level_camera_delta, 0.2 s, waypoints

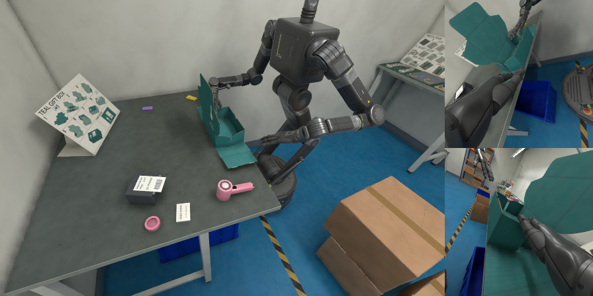R -22 750 1120, 13 89 -44, -11 -42 -90, 29, tips 57 104 73, 27 143 97, 5 153 102, -15 151 89, -47 121 85. L 298 680 728, -6 100 4, 84 7 -53, 34, tips 67 -95 79, 26 -137 105, 4 -150 106, -17 -141 102, -38 -118 91. Base. Camera 1569, 1 68 73, 100 -2 0

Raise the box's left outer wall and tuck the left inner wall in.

R500507501503501497501t499500501i500500500m501500500r497494508l500500500 L499500500500500500495t489491495i501494494m500497496r499496495l498495494 B500500500
